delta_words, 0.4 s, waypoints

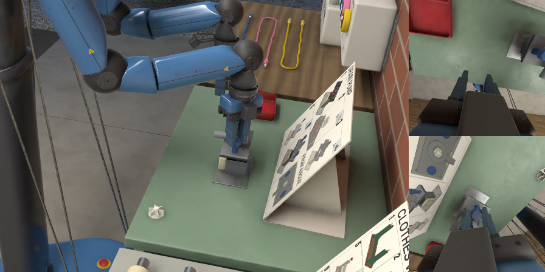R 137 746 1176, 0 100 0, -86 0 -51, 25. L 106 734 1422, 0 100 0, -19 0 -98, 40. Base. Camera 1717, 4 53 84, 100 -8 0

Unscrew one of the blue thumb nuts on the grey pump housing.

R up 2 ccw 55 close 8 L left 1 up 1 tipaway 0 B500500500
